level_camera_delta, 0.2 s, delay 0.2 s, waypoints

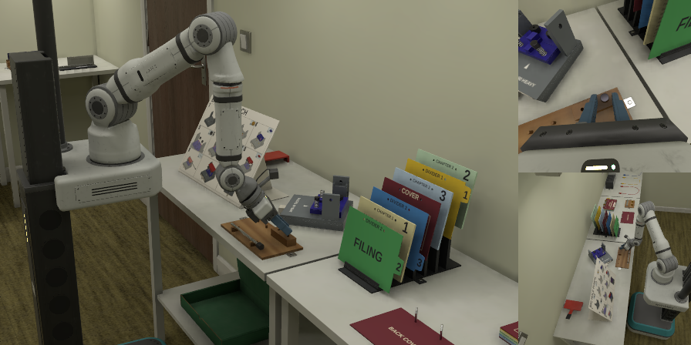R 73 793 1739, 67 73 13, 20 0 -98, 26. Base. Camera 850, 0 34 94, 100 0 0

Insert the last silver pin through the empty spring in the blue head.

R500504500500499500500 B500500500
